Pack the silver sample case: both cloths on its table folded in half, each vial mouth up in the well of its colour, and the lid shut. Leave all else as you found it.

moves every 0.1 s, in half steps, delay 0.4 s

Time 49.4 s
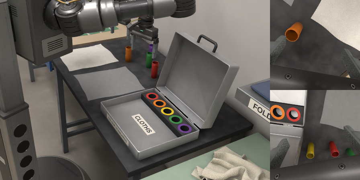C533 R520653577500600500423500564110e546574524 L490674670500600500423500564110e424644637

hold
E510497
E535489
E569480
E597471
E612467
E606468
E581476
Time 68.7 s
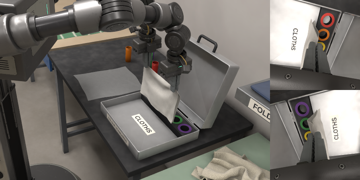C533 R550658503508600505413509452002e492572468 L525658547508600505587491548002e501564596

R458556476507500489500 L458556476505500489500
R451548472507502489500 L451548472505500489500
R449548473505500491500e494514432 L449548473505500491500
R449548473505500491500 L449548473505500491500
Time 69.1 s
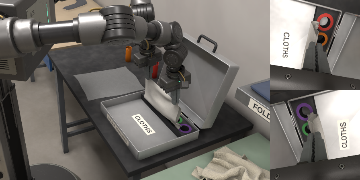C533 R550673503514599507414516452002e494580461 L525672547515599508586483548002e504572591

R449548473505500491500 L451548474505502491500
R451548472505500493500 L451548474505502491500
R453548472503500494500 L451548472505500491500
R453548472503500494500e487546445 L451546474505500491500
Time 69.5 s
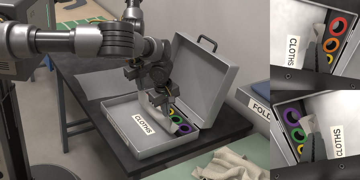C533 R540682498521597511415524453002e493583447 L516683542521597512585476547002e505579581

R451548474503500492500e485554443 L453546474503500494500
R451548474505500493500 L453546474503500494500
R453546474505500493500 L453548474503500494500e478542434
R458544476503500494500 L456544476503500492500
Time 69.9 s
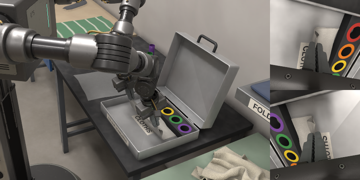C533 R531692493526595514417530454002e491590436 L506692537526595515583470546002e503588568

R462538479503500494500 L462536479503500494500
R477524486 L475522488
hold
R500500502 L500502500
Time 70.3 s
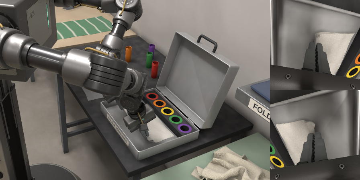C533 R523700488530594517418534455002e488598428 L498701532530594517582466546002e500595559

hold
hold
hold
R500498500500500500524 L500500500500500500524
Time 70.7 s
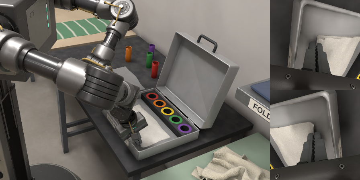C533 R517706485533593519419538455002e486602424 L493705529533593518581463545002e497600552

hold
hold
R500500500
hold
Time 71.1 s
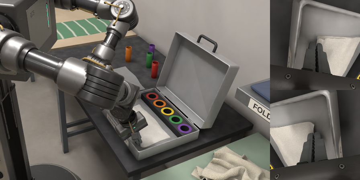C533 R517706485532593518419537455002e486602424 L493706529532593518581463545002e497600552

hold
L498498500
R498494498 L496492498
R494484497 L494484497
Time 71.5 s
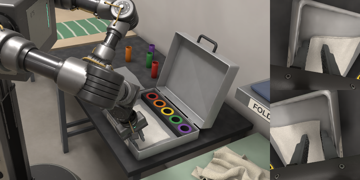C533 R518705486532593518419537455026e486602424 L493706529532593518581463545026e497600552

R487468493 L489468493
R483452492500500498514 L485452491500500498514
R488432495e497442490 L488430495e497474492
R494412503498502502500 L496412504500502500500e503426512
R494402519497508506500 L504402526499508506500e505388532
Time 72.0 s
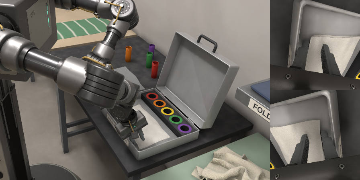C533 R517703485532593518419537455026e485600423 L492703529532593518581463545026e497598551

R487404537495514511500 L511406549495514511500e510376563
R478426562493524515500 L515428579494524517500e527406622
R470450583490532521500 L522450602492532521500e539446679
R465472600490536525500 L527472620492536525500e532482712
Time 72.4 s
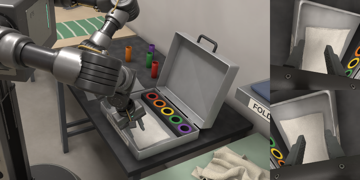C533 R515687485532593517418536457040e485587423 L491687529533593517582463543040e497584554

R464482608492540527500 L530484626492538527500
R458488612495542529500 L530488624495540529500
R456488609495540529500 L527488616497540528500
R462488594498534524500 L523490598498536524500
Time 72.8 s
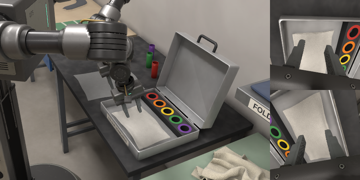C533 R509676499523597507407524472040e491575443 L495675547523597507593476528040e503571584

R471492573500526520500 L517492575500528518500
R484496544501516512500 L512494541499518512500
L505496514
hold
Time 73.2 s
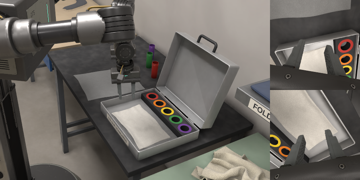C533 R502673521505600500400505498040e493576466 L500673571505600500600495503040e499572622

L500500498
hold
B500500504
B500500514
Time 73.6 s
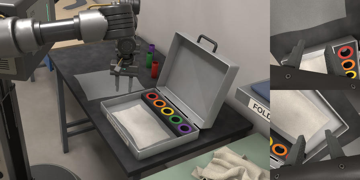C533 R500673526500600500400500505040e493577471 L502673576499600499600500495040e496572629

B500500529
R498500502 L498500502 B500500544
B500500557
R498500506 L498500506 B500500564
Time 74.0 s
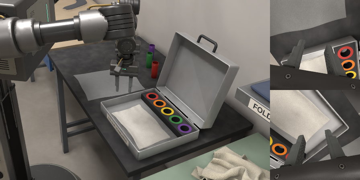C533 R500673528500600500400500503040e494577473 L501673578500600500600500496040e495572630

R498498504 B500500570
B500500572
L498498500 B500500568
B500500564
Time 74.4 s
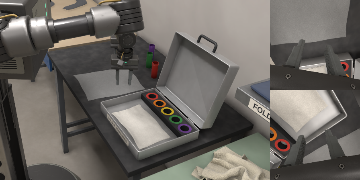C533 R498673546500600500401500487040e501577490 L492673595500600499599500512040e478572646

B500500554
L501500498 B500500543
B500500529
R501500496 L504500495 B500500514
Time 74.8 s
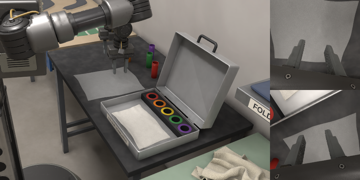C533 R492672568500600500406500467040e507577515 L476673616500600499595500533040e451572662

R502500494
hold
hold
hold
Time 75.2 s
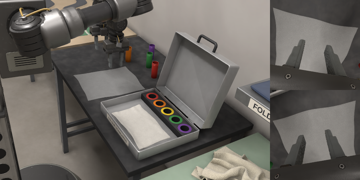C533 R488672578500600500409500458040e508577526 L467673624500600499591500541040e439572667

R499500502
hold
hold
R502536501 L502536501
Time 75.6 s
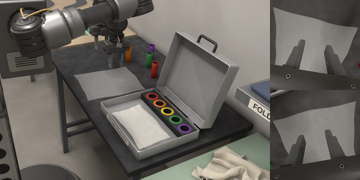C533 R489673577500600500409500458040e508577526 L468673623500600499591500541040e439572667

R503574503 L501574503
R501606507 L500604506502498501500
R505610509 L503610508e521578496
R502602505 L502602505e515582495
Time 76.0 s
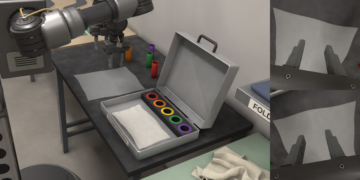C533 R489674577500600500409500458040e508579526 L468674623500600499591500541040e439574667

R502580501 L499580502
R498548499 L498546499
Le493526508
L500502500
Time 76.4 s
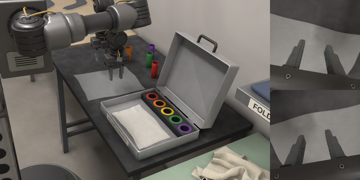C533 R489693579500600500409499458040e508591529 L468693624499600500591500542040e443586667

hold
hold
hold
R500504500 L500502500
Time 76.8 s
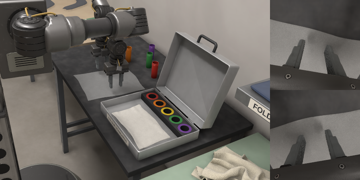C533 R489701579500600500409500458040e507599530 L468701624500600500591500542040e443596667

R500522500 L500522500
R500540500 L500542500
R500544500 L500546500
R500534500 L500534500
R498520499 L498518499
R500510500 L498508499
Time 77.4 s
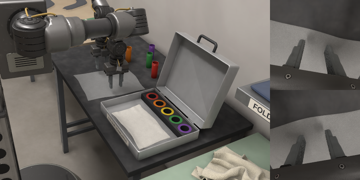C533 R489704579500600500409500458040e506602530 L468704624500600500591500542040e443600667

R501506498 L500506500
L500506500
hold
hold
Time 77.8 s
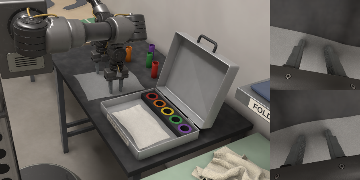C533 R489710579500600500409500458040e505606531 L468710624500600500591500542040e443603666

R500506500500500500490 L500504500500500500490
R500506500500500500490 L500504500500500500490
R500504500500500500490 L500504500500500500490
R501504498500500500490
R501504498500500500490 L500506500500500500490
R503504499500500500490 L500506500500500500490
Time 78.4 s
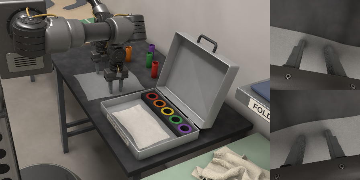C533 R489710579500600500409500458040e505606531 L468710624500600501591500542040e443603666

R503506499500500500490 L500504500500500500490
L500504500500500500490
L500506500500500500494
R501504498500500500490 L500506500500500500494
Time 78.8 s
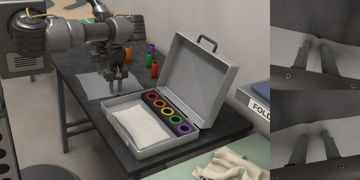C533 R489710579500600500409500458031e505606531 L468710624500600501591500542022e444603666

R501504498500500500490
R502504501500500500493 L500504500
R502506501500500500494
L500506500497500501495
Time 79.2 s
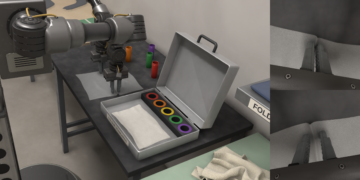C533 R489710579500600500409500458015e505606531 L468710624500600501591499542003e444603666

hold
R500504500
L500504500
hold
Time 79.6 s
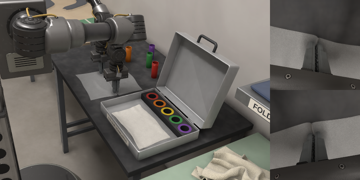C533 R489710579500600500409500458003e505606531 L468710624500600501591499542002e443603666

hold
R500506500 L500506500
hold
L500504500
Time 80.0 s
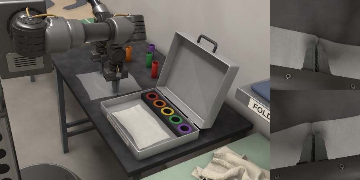C533 R489710579500600500409500458003e505606531 L468710624500600500591500542002e443603666

R502504501
hold
L500506500
R500506500
hold
L500504500
R500504500
L500506500
hold
R500506500
L500504500
hold
R500504500
